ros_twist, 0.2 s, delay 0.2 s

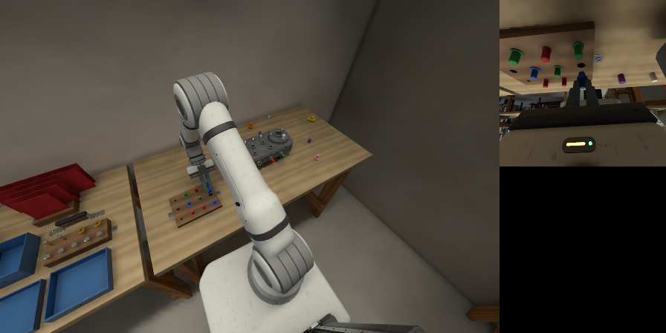R 466 88 65, -62 -3 -79, 6 -100 -1, 10. Base. Head -26 49. Camera -6 116 725, 58 -28 -76, -44 -90 0

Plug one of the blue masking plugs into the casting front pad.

twist: {linear: {x: -0.044, y: -0.092, z: 0.073}, angular: {x: 0.26, y: -0.59, z: -0.22}}
gripper: {position: 0.000}
cmd_vel: {linear: {x: 0.000, y: 0.000}, angular: {z: 0.00}}
head: {pan: 0.00, tilt: 0.00}
